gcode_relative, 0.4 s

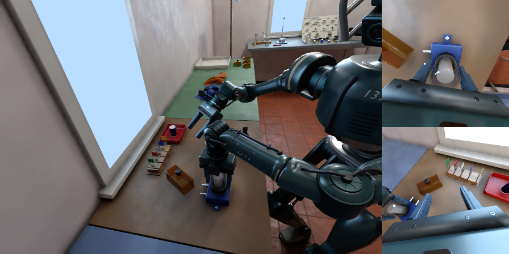R 517 -266 162, 76 12 -63, 15 -99 0, 70. L 503 -59 71, 1 0 -100, -78 63 -1, 63. Base. Camera 669 368 603, -18 -82 -54, -96 28 -10

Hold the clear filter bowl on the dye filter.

T2 G91 G1 X-0.1 Y0.3 Z0.0 A-0.1 B-0.2 C2.5 S40.6
